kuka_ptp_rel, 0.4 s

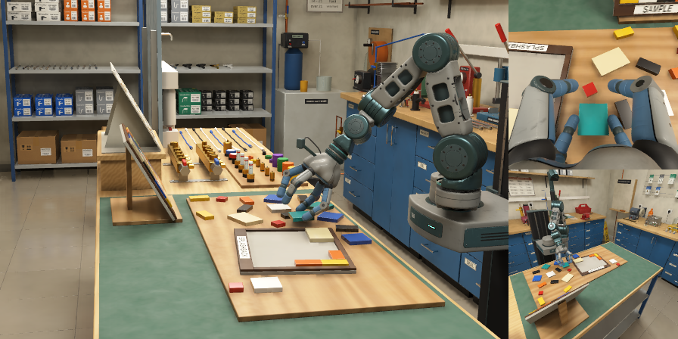R joints -62 108 10 135 -26 2 101, 515 -40 71, 64 -5 -76, -59 -66 -46, 81, tips 0 -48 157, 47 0 157, 0 52 158, -52 0 158. Torso joints 577. Base. Camera 1061 1698 563, -24 -95 -22, -97 24 1

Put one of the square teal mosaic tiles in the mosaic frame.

PTP_REL {A1 -6.13, A2 -10.68, A3 -5.82, A4 0.96, A5 10.58, A6 -0.28, A7 15.34}
GRIP(66.8)
SET_thumb({thumb_x 0.0, thumb_y -1.7, thumb_z 0.0})
SET_index({index_x 1.2, index_y 0.0, index_z -0.3})
SET_middle({middle_x 0.0, middle_y -1.8, middle_z 0.1})
SET_ring({ring_x 0.4, ring_y 0.0, ring_z -0.4})
